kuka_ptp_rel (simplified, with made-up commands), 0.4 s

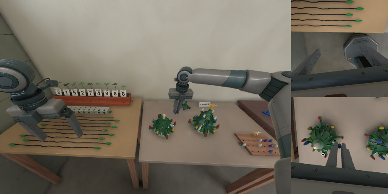R joints 102 48 -101 105 97 -86 66, 591 -274 916, -1 0 -100, -16 -99 0, 12. L joints 137 59 -123 134 112 -82 66, 416 301 1014, 0 0 -100, 0 -100 0, 128. Torso joints 629. Base. Camera 142 -11 1371, 81 -10 -58, -12 -99 0

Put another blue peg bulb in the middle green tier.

R: PTP_REL {A1 -2.43, A2 -9.70, A3 -0.39, A4 -8.62, A5 -0.32, A6 2.11, A7 1.02}
R: GRIP(10.7)
L: PTP_REL {A1 0.00, A2 -0.04, A3 0.00, A4 0.11, A5 -0.03, A6 0.05, A7 0.13}
